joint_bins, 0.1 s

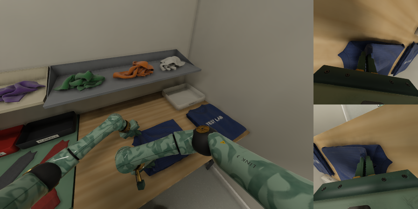R joints 69 -11 -110 80 100 -123 115, 347 26 52, 22 -42 -88, -41 78 -48, 4. L joints 40 26 -46 81 78 -75 -100, 530 117 56, 24 -46 -86, 40 -76 52, 4. Torso joints 394. Base. Head 0 40. Camera 132 1 641, 76 0 -64, 0 -100 0

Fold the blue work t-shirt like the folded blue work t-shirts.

128 128 128 128 128 128 128 0 128 128 128 127 127 128 130 1 128 128 128 128 128 128
